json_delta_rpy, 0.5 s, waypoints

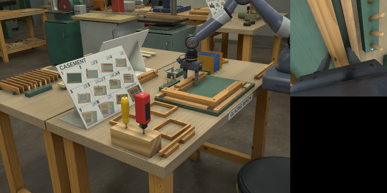R 501 306 39, 0 0 -100, 100 0 0, 55. Base. Camera -347 1777 642, 58 -72 -38, -79 -61 -4

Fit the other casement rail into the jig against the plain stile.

{"arm": {"position": {"x": -0.1, "y": -0.3, "z": 6.4}, "rotation": {"roll": 0.0, "pitch": -0.5, "yaw": 0.0}, "grip": 0.32}, "base": {"forward": 0.6, "left": 0.7, "turn_left": 0.0}}
